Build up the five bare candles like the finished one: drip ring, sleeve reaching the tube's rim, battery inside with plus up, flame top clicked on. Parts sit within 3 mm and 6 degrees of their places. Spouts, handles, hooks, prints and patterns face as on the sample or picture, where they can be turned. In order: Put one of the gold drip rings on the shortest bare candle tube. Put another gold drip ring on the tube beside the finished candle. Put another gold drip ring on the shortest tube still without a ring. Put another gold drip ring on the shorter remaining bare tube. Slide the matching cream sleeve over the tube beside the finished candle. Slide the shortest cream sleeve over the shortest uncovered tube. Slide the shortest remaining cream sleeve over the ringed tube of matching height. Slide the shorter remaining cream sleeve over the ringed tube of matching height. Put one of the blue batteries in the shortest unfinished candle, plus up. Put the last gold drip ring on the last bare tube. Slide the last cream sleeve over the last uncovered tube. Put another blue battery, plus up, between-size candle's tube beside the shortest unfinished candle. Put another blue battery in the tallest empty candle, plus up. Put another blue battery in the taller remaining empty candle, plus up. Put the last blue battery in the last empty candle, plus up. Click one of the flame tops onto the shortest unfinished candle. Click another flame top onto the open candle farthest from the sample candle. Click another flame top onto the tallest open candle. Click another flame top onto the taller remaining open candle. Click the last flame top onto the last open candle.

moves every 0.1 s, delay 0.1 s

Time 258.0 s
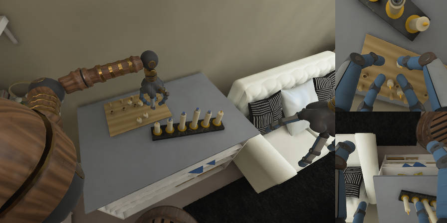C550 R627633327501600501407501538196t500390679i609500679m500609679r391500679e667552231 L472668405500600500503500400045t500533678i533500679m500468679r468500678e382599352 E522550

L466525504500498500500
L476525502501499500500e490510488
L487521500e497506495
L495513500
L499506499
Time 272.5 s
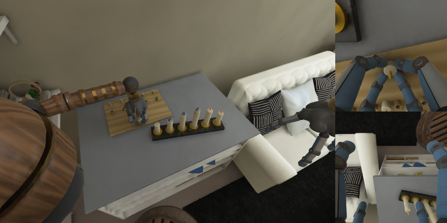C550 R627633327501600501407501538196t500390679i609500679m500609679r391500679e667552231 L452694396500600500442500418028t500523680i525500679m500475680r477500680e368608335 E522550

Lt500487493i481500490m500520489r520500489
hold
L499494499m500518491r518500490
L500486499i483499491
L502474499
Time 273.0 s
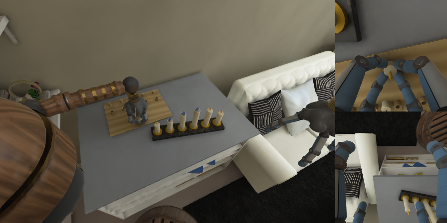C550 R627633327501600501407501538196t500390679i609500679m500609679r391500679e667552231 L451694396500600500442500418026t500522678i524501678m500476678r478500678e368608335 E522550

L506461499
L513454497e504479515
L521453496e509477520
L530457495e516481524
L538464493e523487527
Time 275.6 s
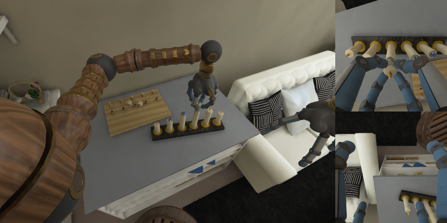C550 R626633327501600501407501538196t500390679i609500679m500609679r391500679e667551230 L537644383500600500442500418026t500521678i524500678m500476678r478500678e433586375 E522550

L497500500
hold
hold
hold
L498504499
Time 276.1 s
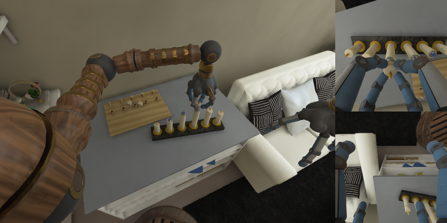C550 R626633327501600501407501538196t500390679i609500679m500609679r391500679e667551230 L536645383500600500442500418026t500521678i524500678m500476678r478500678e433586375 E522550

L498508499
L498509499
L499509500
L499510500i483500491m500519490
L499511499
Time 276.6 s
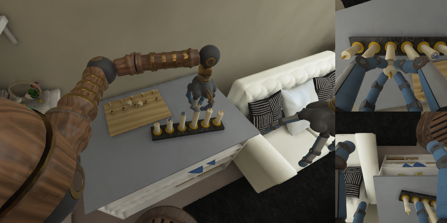C550 R626633327501600501407501538196t500390679i609500679m500609679r391500679e667551230 L536649383500600500442500418026t500521678i524500678m500476678r478500678e432588374 E522550

L498510498e501504499
L498511498e500504499
L498512498e502505499
L498511498
L498511499
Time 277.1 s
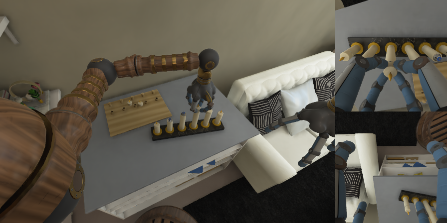C550 R627633327501600501407501538196t500390679i609500679m500609679r391500679e667552231 L536652384501600500443501418025t500521678i523500677m499477678r479500678e432590375 E522550

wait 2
L498505499
L498500500
L498498500
L498497499m501517491
L498497499
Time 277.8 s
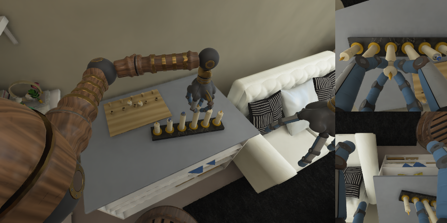C550 R626633327501600501407501538196t500390679i609500679m500609679r391500679e667552231 L536652383500600500442500418025t500522678i524501678m500477678r479500678e432590374 E522550

Lt500492496i488499494m500512494r512500494
Lt500491495i486499493m500514493r514500493
Lt500489494i484499491m500516492r516500492
Lt500491495i487500493m500513493r513500493
L499499499t500497499i495500498m500504498r504500498
L499500499t500501500i501500500m500499500r499500500
Lt500501500i502500500m500499500r499500500
Lt500502500i502500500m500498500r498500500
Lt500502500i502500500m500498500
L498499500
L498491500t500507500i506500500m500494500r493500500
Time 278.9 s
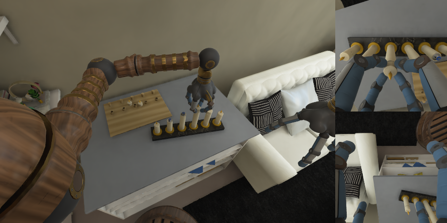C550 R626633327501600501407501538196t500390679i609500679m500609679r391500679e667552230 L536652383500600500442500418031t500524679i527500678m500473679r476500679e432590374 E522550

L497480500t500507500i505500500m500495500r493500500
L492468502r493500500e498483503
L485463506e492478503
L471475512500502500500
L459491518500504500500
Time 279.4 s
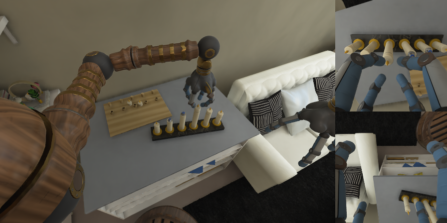C550 R626633327501600501407501538196t500390679i609500679m500609679r391500679e667551230 L531637386500600501442501419044t500532679i532500678m500468679r468500678e426581375 E522550

L454505521499506500500
L454513520499506500500e465505490
L456516519500506500500e467505489
L457517519501507500500e469507488
L456518519500508501500e470508487
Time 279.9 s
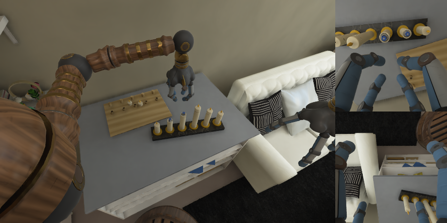C550 R627633327501600501407501538196t500390679i609500679m500609679r391500679e667552230 L507643397501600500433500426044t500532679i532500678m500468679r468500678e405585368 E522550

L456517520500508501500e472506487
L457517520501508500500e473506486
L456517519501508500500e475506486
L456517519500509500500e477506486
L457517519500509500500e480505487
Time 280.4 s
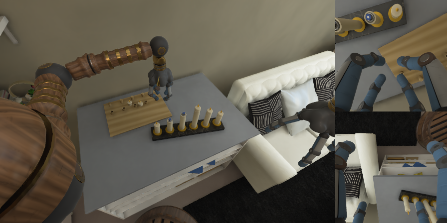C550 R627633327501600501407501538196t500390679i609500679m500609679r391500679e667552230 L485652408500600500423500436044t500532679i532500678m500468679r468500678e391588361 E522550

L457517520501508501500e482503488
L457517519501508501500e483503488
L457517519500507500500e485505488
L457517519500507500500e487505489
L457517519501507500500e489504491
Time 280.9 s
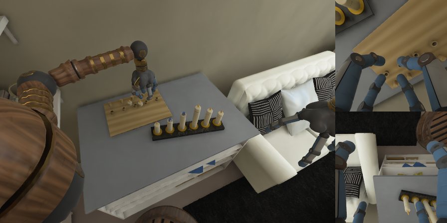C550 R627633327501600501407501538196t500390679i609500679m500609679r391500679e667552230 L459663420500600499413500451044t500532679i532500678m500468679r468500679e378591352 E522550

L458517519501506500500e491504492
L459518518501505501500e494506493
L460519518501504501500e496505495
L466519515501503500500
L473518512
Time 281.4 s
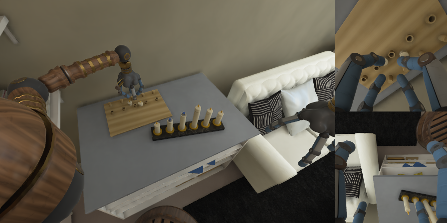C550 R627633327501600501407501538196t500390679i609500679m500609679r391500679e667552230 L436674431500600499408500461044t500532679i532500678m500468679r468500679e374594347 E522550

L483515507
L492511502
L498505500
L500500499500500501500
hold
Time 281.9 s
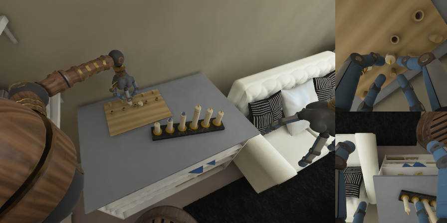C550 R627633327501600501407501538196t500390679i609500679m500609679r391500679e668552230 L430681434500600500408500461044t500532679i532500678m500468679r468500679e374596346 E522550

hold
hold
hold
L501499499
L502498499
hold
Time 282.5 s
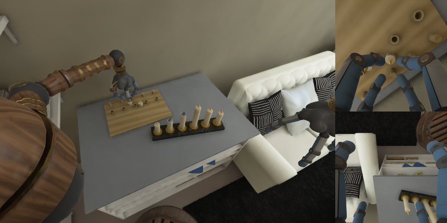C550 R627633327501600501407501538196t500390679i609500679m500609679r391500679e667552230 L430680434500600500408500461044t500532679i532500678m500468679r468500679e374596346 E522550

hold
hold
L500509498
L500520498
L500526499e508512502
L500526499t500497500i498500500m500502500r502500500e508511502
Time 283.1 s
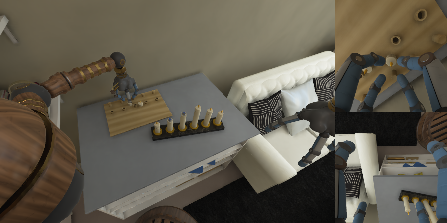C550 R627633327501600501407501538196t500390679i609500679m500609679r391500679e667552231 L430685434500600500408500461044t500532679i532500678m500468679r468500679e375599346 E522550

L500520499t500495500i496500500m500505500r504500500e506510500
L500512499t500495500e505507501
Lt500495500i496500500m500505500r504500500
L500500498t500495500i496500500m500505500r504500500
Lt500495500i496500500m500505500r504500500
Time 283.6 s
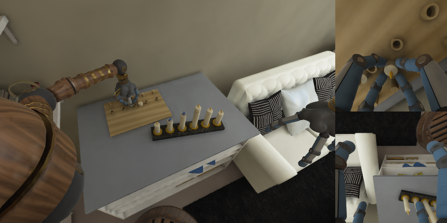C550 R627633327501600501407501538196t500390679i609500679m500609679r391500679e667552230 L430694434500600500408500461034t500526679i528500678m500473679r471500679e377603346 E522550

Lt500495500i496500500m500505500r505500500
Lt500500499i496500500m500500499r505500500
Lt500501499i495500500m500500499r505500500
Lt500495498i497500498m500506497r503500498
Lt500490496i490500494m500514494r510500494
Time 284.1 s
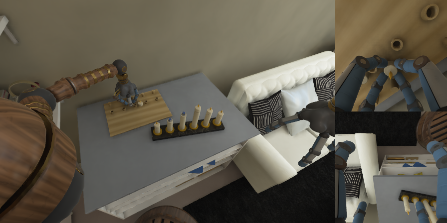C550 R627633327501600501407501538196t500390679i609500679m500609679r391500679e667552231 L430694434500600500408500461030t500524679i524500680m500474679r476500680e377603346 E522550

L500498499t500485494i483500490m500520491r517500490
L501491499t500485493i481500490m500521490r519500490
L503481498t500486493
L511472492500499500500i482500491m501521489r517499491
L521467486500498500500e498487503
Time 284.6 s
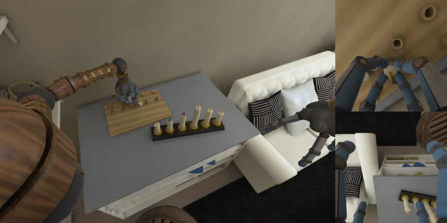C550 R627633327501600501407501538196t500390679i609500679m500609679r391500679e667552230 L431691434500600500408500461026t500521679i523500678m500476679r478500678e376601346 E522550

L530468481500497500500e501489505
L537473477500495500500e504492506
L541478475500493500500e507495508
L541479474499492500500e509496509
L541481474499492499500e512499510
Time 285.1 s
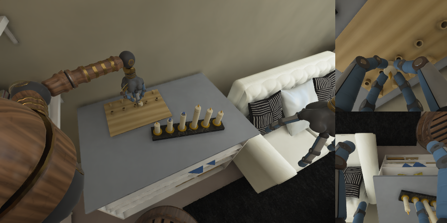C550 R627633327501600501407501538196t500390679i609500679m500609679r391500679e667552231 L450674422499600501412500452026t500521679i523500678m500476679r478500678e376595349 E522550

L542482474499491499500e515500512
L542482473499490500500e517501513
L542481474499490500500e519500514
L541482474499491500500t500486492i483500491m500522488r516499491e522500515
L541482474500491499500e523500515
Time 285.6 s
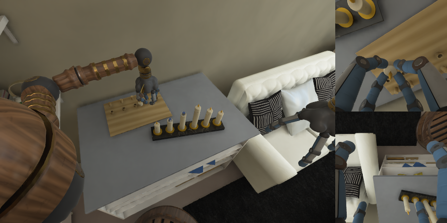C550 R627633327501600501407501538196t500390679i609500679m500609679r391500679e667551231 L473664408499600500422500437026t500521679i523500678m500476679r478500678e385595355 E522550

L541482474500490499500e524499515
L541482473499490500500e528499517
L541482473499491500500e530499517
L541482474500492500500e531499516
L541483475500493499500e534497516
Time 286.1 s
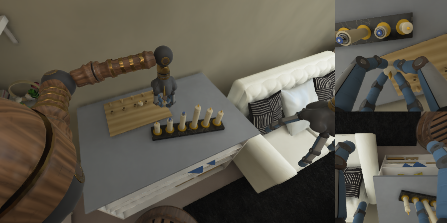C550 R627633327501600501407501538196t500390679i609500679m500609679r391500679e667551231 L494655395499600500434500425025t500521679i523500678m500476679r478500678e396594362 E522550

L540485474499494499500e535497515
L536489476499496500500e533498513
L530494481500497500500e529500510
L520500487e518504505
L510504492500500499500m500523487r515499492e510504502
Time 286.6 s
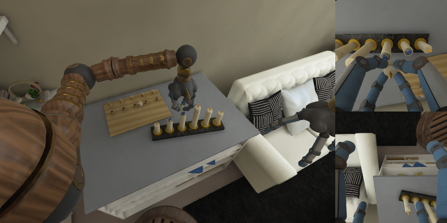C550 R626633327501600501407501538196t500390679i609500679m500609679r391500679e667551231 L516648381499600500443500418025t500521679i523500678m500476679r478500678e415593370 E522550

L503504496
hold
hold
hold
hold
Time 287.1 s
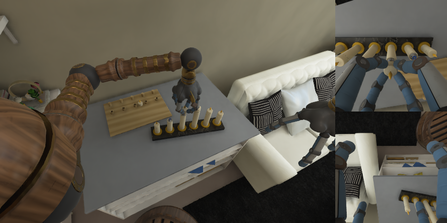C550 R627633327501600501407501538196t500390679i609500679m500609679r391500679e667551230 L518649380500600500442500418025t500521679i523500678m500476679r478500678e416593370 E522550

hold
L498500500
L497500500
hold
Lt500485492i484499492r514498493
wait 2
L499504499
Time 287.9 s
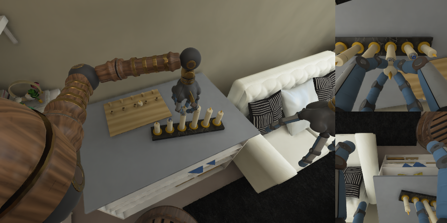C550 R627633327501600501407501538196t500390679i609500679m500609679r391500679e667551230 L518650380500600500442500418025t500521679i523500678m499476679r478500678e415594370 E522550

L499508499
L499509499
L499509499i484500492m501524487
L499511499
L499512499
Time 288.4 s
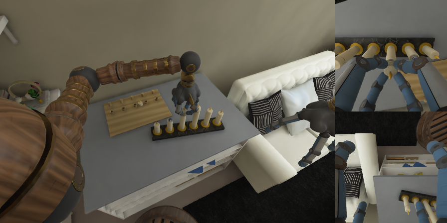C550 R627633327501600501407501538196t500390679i609500679m500609679r391500679e667551230 L518654380500600500442500418025t500521679i523500678m500476679r477500678e415596369 E522550

L498510499
L498511499
L499513499t500487493i483500490m500521489r517501490
L499513499
hold
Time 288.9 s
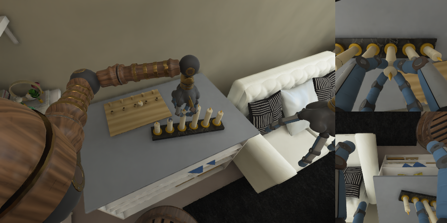C550 R627633327501600501407501538196t500390679i609500679m500609679r391500679e667552232 L518657381500600501442501418025t500521678i523500677m500476678r478500677e415598369 E522550

L499512498
hold
hold
L499505499
L499500500
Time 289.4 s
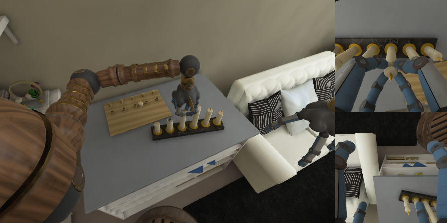C550 R627633328501600501407501538196t500390679i609500679m500609679r391500679e667552232 L518657381500600501442501418025t500521678i523500677m499476678r478501677e415598369 E522550

L499498500e501497501
L499497499e500496501
L499497499
hold
hold
hold
